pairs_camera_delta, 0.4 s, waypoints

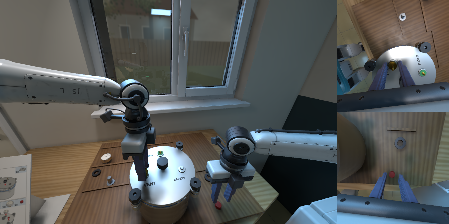R 191 314 410, 0 91 41, 100 -4 7, 38. L -81 194 369, 0 91 41, 1 -41 91, 35. Base. Camera 514, 0 -91 -41

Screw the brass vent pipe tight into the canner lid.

R: position x=+0 y=+0 z=+0 | L: position x=+0 y=+0 z=+0 rotation rx=+0.0 ry=+12.4 rz=+5.5 grip=-20 | base forward=+0 left=+0 turn_left=+0.0
